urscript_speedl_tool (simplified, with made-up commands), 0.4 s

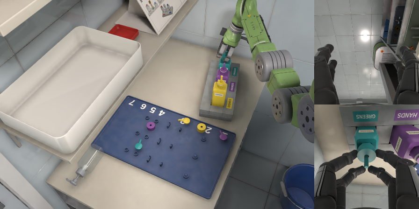R 238 890 1014, -25 97 7, -27 0 -96, 30, tips 18 -22 146, 18 23 146, -18 10 142, -18 -10 142. L -259 910 110, 0 100 0, 51 0 86, 126, tips 18 74 147, 18 -74 147, -18 -74 147, -18 74 147. Base. Camera 1873, -5 77 64, 100 7 0

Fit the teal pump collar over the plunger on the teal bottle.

right: speedl(in_tool([0.000, 0.000, 0.000, 0.00, 0.00, 0.00]), a=5)
right: rq_move(182)
right: set_thumb([0.000, -0.035, 0.008])
right: set_index([0.000, 0.043, 0.012])
right: set_middle([0.000, 0.008, 0.000])
right: set_ring([0.000, -0.008, 0.000])
left: speedl(in_tool([0.000, 0.000, 0.000, 0.00, 0.00, 0.00]), a=5)
left: rq_move(0)
left: set_thumb([0.000, 0.000, 0.000])
left: set_index([0.000, 0.000, 0.000])
left: set_middle([0.000, 0.000, 0.000])
left: set_ring([0.000, 0.000, 0.000])
set_base([0.000, 0.000, 0.000])
